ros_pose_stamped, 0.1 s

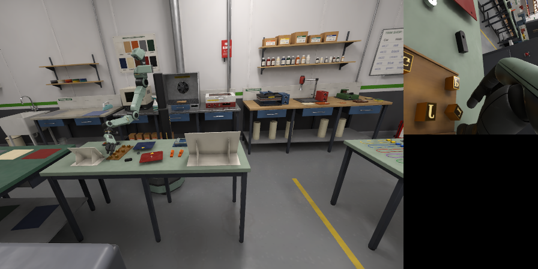R 364 672 58, 36 30 -88, -64 77 1, 16, tips 19 31 148, 20 82 150, 8 52 89, -13 48 79. Base. Camera -248 2131 730, -14 -91 -38, -98 18 -6
pose: {position: {x: 0.3640, y: 0.6715, z: 0.0583}, orientation: {x: -0.332, y: 0.912, z: 0.085, w: 0.226}}
gripper: {position: 0.0165}
thumb: {thumb_x: 0.0191, thumb_y: 0.0312, thumb_z: 0.1483}
index: {index_x: 0.0204, index_y: 0.0816, index_z: 0.1498}
middle: {middle_x: 0.0078, middle_y: 0.0520, middle_z: 0.0890}
ring: {ring_x: -0.0133, ring_y: 0.0485, ring_z: 0.0793}
base: {forward: 0.0000, left: 0.0000, turn_left: 0.000}

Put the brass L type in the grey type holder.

pose: {position: {x: 0.3631, y: 0.6728, z: 0.0565}, orientation: {x: -0.331, y: 0.912, z: 0.085, w: 0.226}}
gripper: {position: 0.0157}
thumb: {thumb_x: 0.0191, thumb_y: 0.0327, thumb_z: 0.1483}
index: {index_x: 0.0200, index_y: 0.0804, index_z: 0.1496}
middle: {middle_x: 0.0077, middle_y: 0.0523, middle_z: 0.0887}
ring: {ring_x: -0.0133, ring_y: 0.0485, ring_z: 0.0794}
